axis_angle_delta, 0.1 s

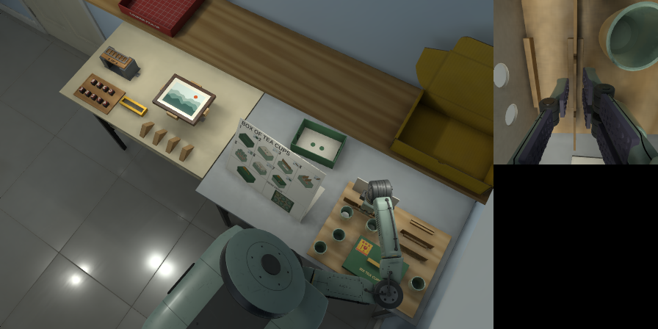R 668 -96 63, 1 0 -100, -99 -13 -1, 16. Base. Camera 39 -130 1763, 25 30 -92, 65 -76 -7

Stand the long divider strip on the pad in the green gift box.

position: 0.0 -0.1 -0.4; rotation: 0.12 0.87 -0.48 0.2
base: 0.0 0.0 0.0
